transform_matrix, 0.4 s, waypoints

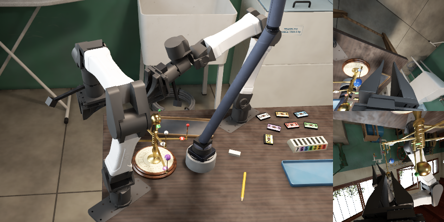R 182 97 194, 11 94 -32, -99 11 -4, 13. L 283 257 178, 18 -17 -97, 91 -34 23, 24. Camera -591 815 946, 55 -59 -59, -71 -70 4
right matrix: -0.001 -0.994 0.113 0.182 -0.327 0.107 0.939 0.097 -0.945 -0.036 -0.325 0.194; gripper: 0.013
left matrix: 0.371 0.912 0.175 0.283 0.924 -0.342 -0.174 0.257 -0.099 0.226 -0.969 0.178; gripper: 0.024

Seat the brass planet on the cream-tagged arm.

right matrix: -0.005 -0.994 0.111 0.183 -0.337 0.107 0.935 0.098 -0.941 -0.033 -0.336 0.189; gripper: 0.012
left matrix: 0.371 0.912 0.174 0.282 0.923 -0.342 -0.173 0.257 -0.099 0.225 -0.969 0.178
